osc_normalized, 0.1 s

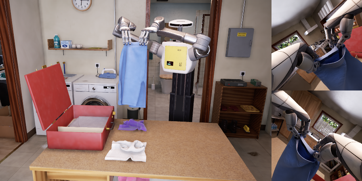R 706 -121 649, 26 27 -93, 73 58 37, 0, tips 19 50 132, 29 64 137, 7 62 137, -12 53 131. L 677 -11 647, 37 -5 -93, -93 2 -37, 0, tips 19 -53 130, 27 -65 136, 7 -64 136, -11 -57 132. Base. Camera 1970 790 729, -80 -53 -27, -56 83 1

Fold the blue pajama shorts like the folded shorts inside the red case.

[0.000, 0.000, 0.000, 0.000, 0.000, 0.000, 1.00, 0.000, 0.000, 0.000, 0.000, 0.000, 0.000, 0.000, 0.000, 0.000, 0.000, 0.000, 0.000, 0.000, 0.000, 0.000, 0.000, 0.000, 0.000, 1.00, 0.000, 0.000, 0.000, 0.000, 0.000, 0.000, 0.000, 0.000, 0.000, 0.000, 0.000, 0.000, 0.086, -0.173, 0.029]
